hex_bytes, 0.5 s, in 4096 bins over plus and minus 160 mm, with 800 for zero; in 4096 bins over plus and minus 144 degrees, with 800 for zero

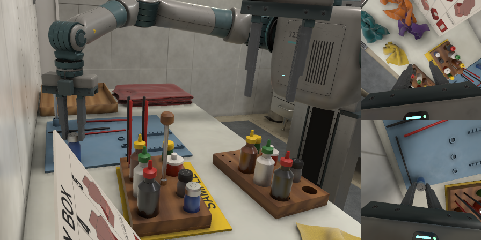R -266 341 781, 0 100 0, 100 0 -3, 32. L 158 120 510, -1 100 0, -98 -1 19, 57. Base. Camera 429, 2 34 94, 100 -7 0

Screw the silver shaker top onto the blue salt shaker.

8007FF8057FF7FF991FD48037FD8018008008008DA800800800
